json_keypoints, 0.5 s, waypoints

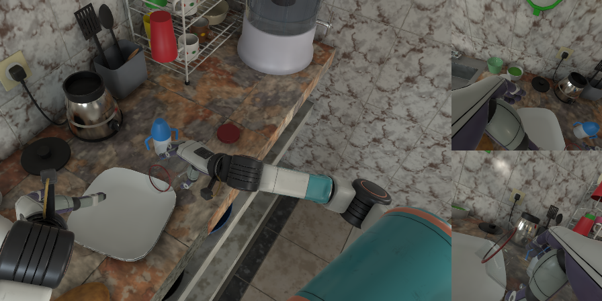R 561 228 106, 23 48 -85, 79 41 45, 74, tips 16 2 123, 20 95 122, 4 89 123, -13 91 119, -28 88 105. L 393 422 311, 62 -45 -64, -38 -89 26, 93, tips 15 10 122, 21 -103 119, 4 -105 123, -13 -106 119, -28 -101 98. Camera 3 248 886, 60 -16 -79, -22 -97 4
{"right": {"points": [533.0, 171.2, 208.1, 523.1, 209.1, 85.3, 598.2, 247.9, 127.6], "thumb": [16.1, 2.2, 123.2], "index": [20.5, 94.7, 121.6], "middle": [4.1, 88.6, 123.2], "ring": [-12.7, 90.6, 119.3], "little": [-28.3, 88.2, 104.6]}, "left": {"points": [318.6, 476.2, 388.0, 371.4, 371.6, 325.7, 414.7, 472.0, 296.6], "thumb": [15.0, 9.7, 122.0], "index": [21.3, -103.4, 119.1], "middle": [4.0, -104.9, 122.9], "ring": [-12.6, -105.6, 119.4], "little": [-28.4, -101.5, 98.4]}}

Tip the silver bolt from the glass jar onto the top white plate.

{"right": {"points": [499.9, 239.3, 186.9, 527.8, 246.0, 63.8, 581.5, 288.5, 103.9], "thumb": [17.2, 54.1, 107.2], "index": [20.2, 74.3, 123.7], "middle": [4.7, 73.7, 121.2], "ring": [-12.4, 83.7, 119.4], "little": [-27.3, 86.8, 105.4]}, "left": {"points": [318.5, 475.8, 388.3, 371.2, 371.1, 326.0, 414.5, 471.5, 296.9]}}
